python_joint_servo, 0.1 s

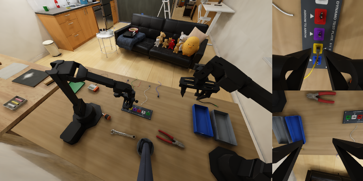R joints 60 7 72 -5 104 59, 265 -149 275, 6 -8 -99, 0 100 -8, 66. L joints 59 6 121 2 53 148, 226 185 34, -2 -1 -100, -100 -1 2, 27. Camera -88 25 663, 59 21 -78, 33 -94 0
right.servo_j([1.052, 0.117, 1.258, -0.095, 1.806, 1.025])
right.gripper.move(0.066)
left.servo_j([1.027, 0.112, 2.108, 0.030, 0.929, 2.591])
left.gripper.move(0.027)

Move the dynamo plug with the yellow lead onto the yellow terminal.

left.servo_j([1.039, 0.091, 2.052, 0.029, 1.003, 2.604])
left.gripper.move(0.045)
